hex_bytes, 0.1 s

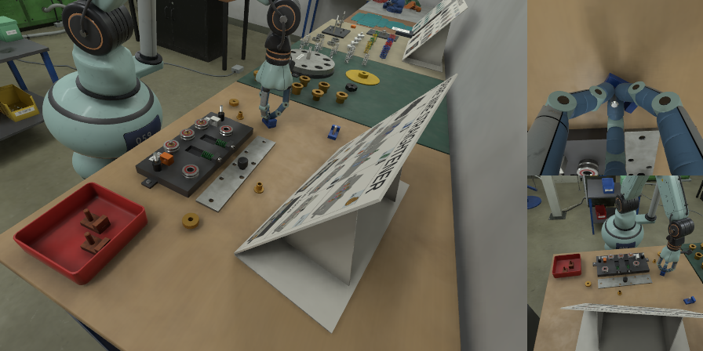R 63 394 674, 0 100 0, 49 0 -87, 3, tips 0 -10 147, 8 4 146, -8 5 147. Base. Camera 423, 8 68 73, 99 -12 0

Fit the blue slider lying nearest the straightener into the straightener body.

7F88047908007FF7D6FFF800800800800800800800800800800800800
